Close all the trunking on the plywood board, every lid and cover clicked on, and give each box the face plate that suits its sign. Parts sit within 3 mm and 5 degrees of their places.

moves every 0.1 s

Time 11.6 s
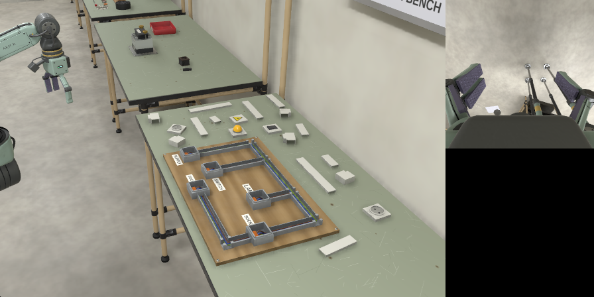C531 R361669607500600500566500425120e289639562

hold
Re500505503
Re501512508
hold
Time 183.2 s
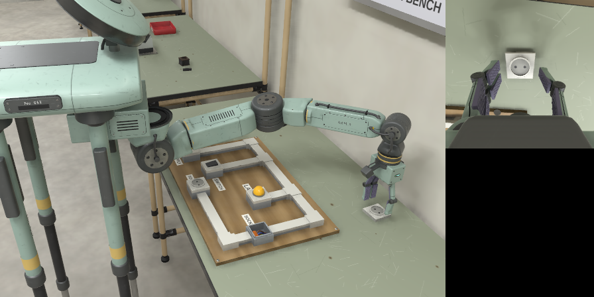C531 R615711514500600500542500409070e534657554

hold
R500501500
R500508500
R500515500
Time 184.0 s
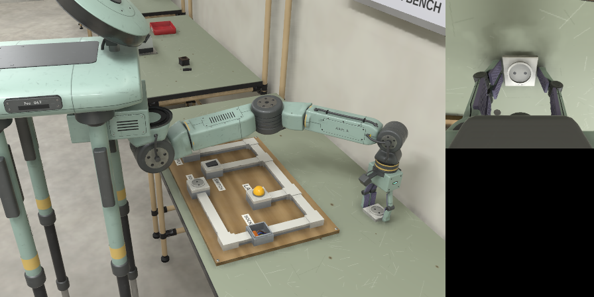C531 R614718514501600499542499409064e534661556

hold
hold
hold
hold
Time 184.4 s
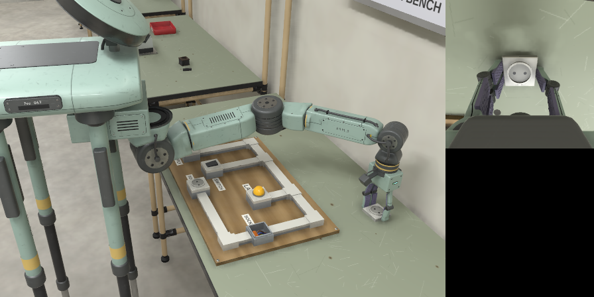C531 R614718514500600500542500409057e534661556

hold
R500499500e500496499
R499491499e498490499
R494480498e498489502
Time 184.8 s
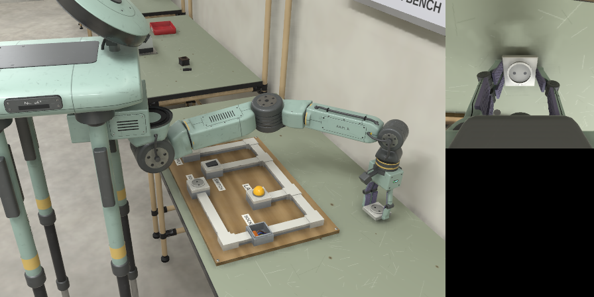C531 R614715514500600500542500409057e534659555

R479472493e492484514
R464470489500501500500e486479525
R453479485500502500500e483480529
R446490482500502501500e484486527
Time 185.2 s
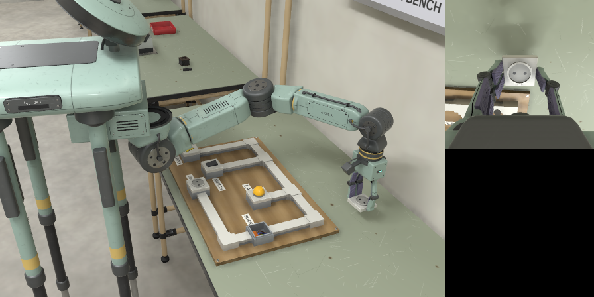C531 R597705509502600500541500409057e528651565

R443497481e484488524
R444500481499501502500e486491520
R442500481499502502500e487491517
R443500481500502501500e488490513
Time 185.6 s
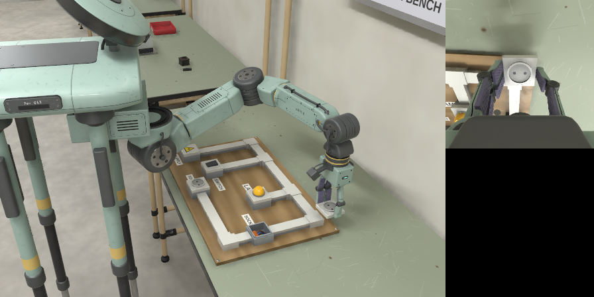C531 R573704501501600500538500408057e521646575

R443501481500502501500e494503511
R441500481e497509510
R443500482500501502500e497503507
R442500481500502501500e498495500
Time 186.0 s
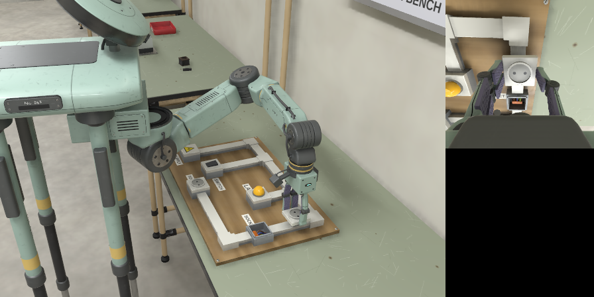C531 R547704493501600501536500407057e519646579

R444500480500502501500e500494497
R446501482e507508495
R457501486499501502500e509513494
R473501491
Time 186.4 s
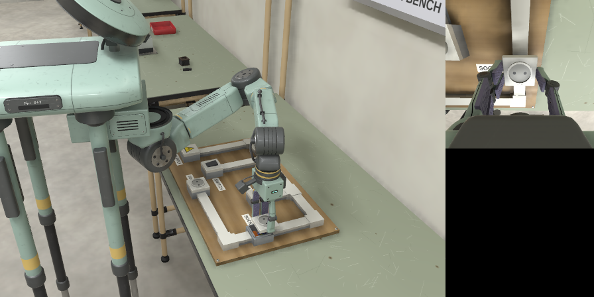C531 R527704487500600500535500406057e521647577

R486504495500501501500
R495506498
R499505499
hold
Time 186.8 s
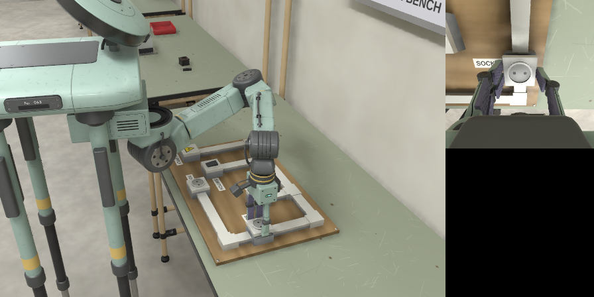C531 R524706486500600500534500406057e521647576

hold
hold
R501502500
R501504500499499500500
R501505500
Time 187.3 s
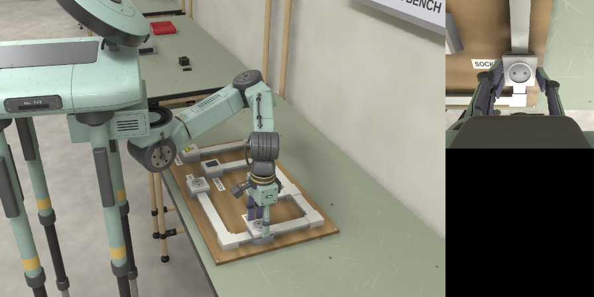C531 R525708486500600500535500406057e522648576

R500505500500500500510
R500503500500500500509
hold
R500500500
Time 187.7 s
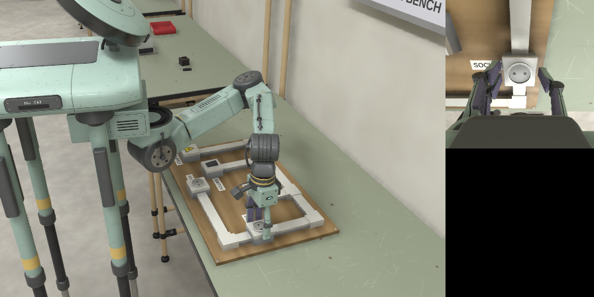C531 R525709486500600500535500406067e522649576

R500499500
R500493500
R500487500500500500494
R500489500
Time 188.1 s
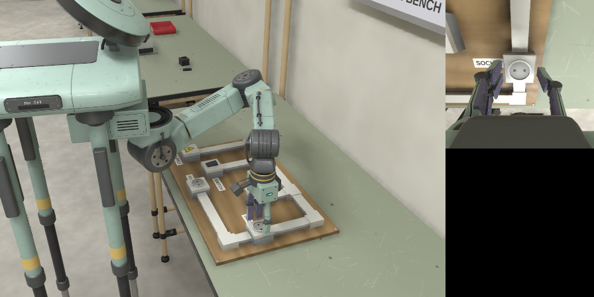C531 R525705486500600499535499406061e521648576

R500495500
hold
hold
R500500500500500500485
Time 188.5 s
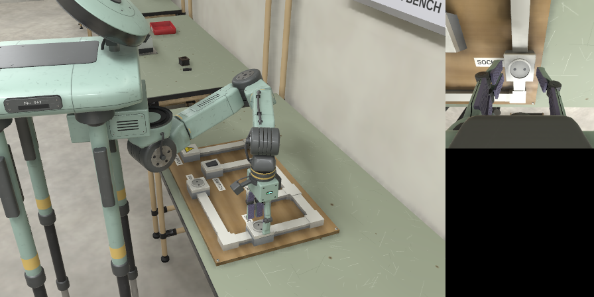C531 R525704486500600500535500406060e521647576

hold
hold
hold
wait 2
R500503500
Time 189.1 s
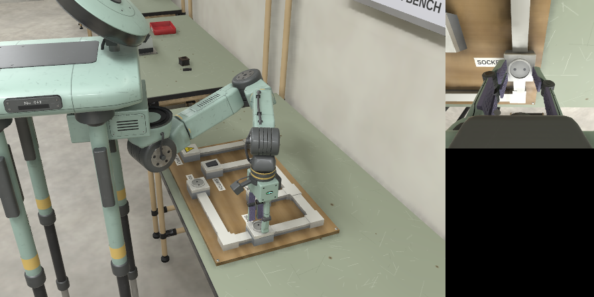C531 R525704486500600500535500406046e521647576

R500509500
R500513500
R500514500
R500516500
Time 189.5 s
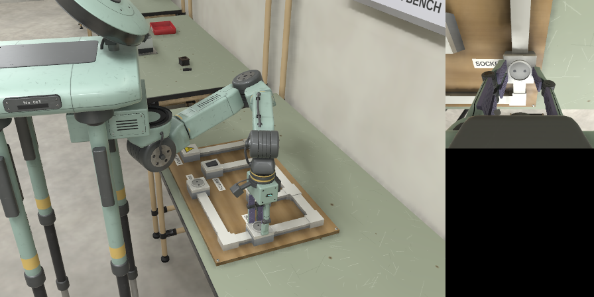C531 R525707486500600500535499406047e522648576

R500516500500500501497
hold
hold
hold
hold
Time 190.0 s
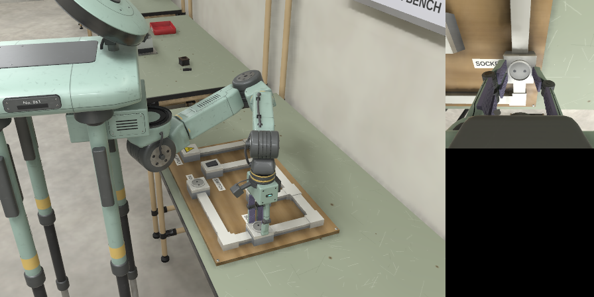C531 R525707486500600500535500406047e522649576

hold
R500504500500500500505
R500491500500500500540e497493501
R499475501500500500540e494486501
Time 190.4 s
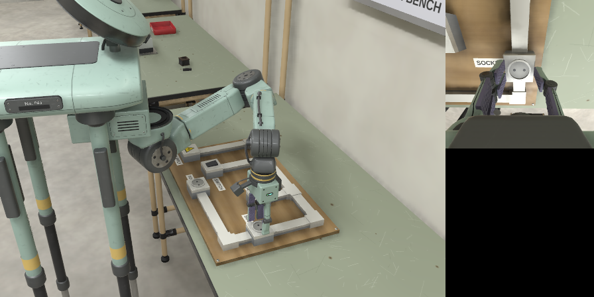C531 R525704486500600500535500406056e521647576

R497462502499500500538e492483501
R494459503
R493461504
R490465505
